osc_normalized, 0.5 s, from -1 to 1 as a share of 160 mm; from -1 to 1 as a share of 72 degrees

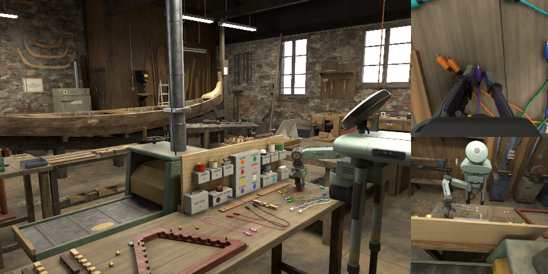R 612 -282 26, -2 -23 -97, -99 14 -1, 23. Base. Camera -393 1554 698, 71 -68 -16, -70 -72 -2

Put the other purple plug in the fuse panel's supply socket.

[0.012, 0.072, 0.000, 0.000, 0.000, 0.000, 0.61, 0.000, 0.000, 0.000]
